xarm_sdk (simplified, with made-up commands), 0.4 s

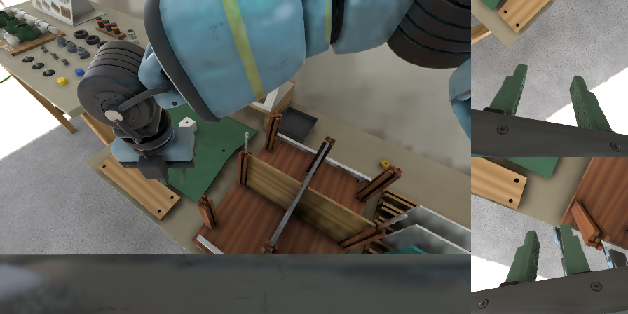R 367 121 969, 0 0 -100, 2 -100 0, 26. L 424 410 1103, -1 1 -100, -100 -2 1, 50. Base. Head 0 56. Camera 180 0 1312, 57 0 -82, 0 -100 0
right.set_servo_cartesian([366.9, 121.1, 968.8, -179.9, -0.2, 0.9])
right.set_gripper_position(198)
left.set_servo_cartesian([423.5, 410.0, 1103.2, 179.6, 0.4, -89.0])
left.set_gripper_position(387)
base.move(0.0, 0.0, 0.0)
head.move(-0.1, 55.6)

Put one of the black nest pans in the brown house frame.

right.set_servo_cartesian([389.8, 92.9, 1028.3, -180.0, -0.8, -0.4])
left.set_servo_cartesian([423.4, 409.6, 1103.5, 179.6, 0.4, -89.0])
base.move(0.1, 0.0, 0.0)
